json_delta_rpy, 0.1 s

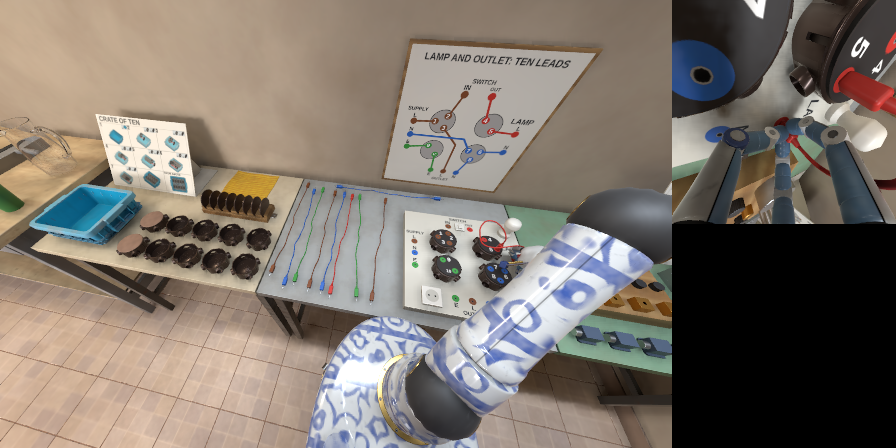R 507 -362 50, 55 -15 -82, 79 -21 57, 2, tips 0 -3 141, 11 5 145, -11 4 145. Base. Head 12 52. Camera 12 167 717, 61 12 -78, 20 -98 0

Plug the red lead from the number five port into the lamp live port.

{"arm": {"grip": 0.12}}
